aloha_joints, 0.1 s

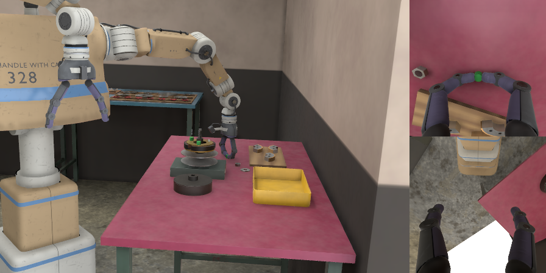R joints 127 -9 -98 98 -70 33 111, 284 7 280, 0 0 -100, 0 100 0, 126, tips 0 -74 146, 0 74 147. L joints 108 80 145 60 22 31 95, 55 748 2, 0 1 -100, -96 27 0, 9, tips 0 14 130, 0 -11 131. Torso joints 540. Base. Camera 1329 -482 513, -73 64 -23, 65 76 3
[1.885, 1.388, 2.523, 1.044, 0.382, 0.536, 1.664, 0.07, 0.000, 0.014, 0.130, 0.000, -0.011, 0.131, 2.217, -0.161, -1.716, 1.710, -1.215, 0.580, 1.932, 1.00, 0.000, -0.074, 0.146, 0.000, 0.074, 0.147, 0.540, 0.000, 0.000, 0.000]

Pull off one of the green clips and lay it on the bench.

[2.090, 1.460, 2.546, 1.046, 0.113, 0.569, 1.453, 0.00, 0.000, 0.004, 0.124, 0.000, 0.006, 0.119, 2.216, -0.163, -1.717, 1.708, -1.214, 0.580, 1.932, 1.00, 0.000, -0.074, 0.146, 0.000, 0.074, 0.147, 0.540, 0.000, 0.000, 0.000]
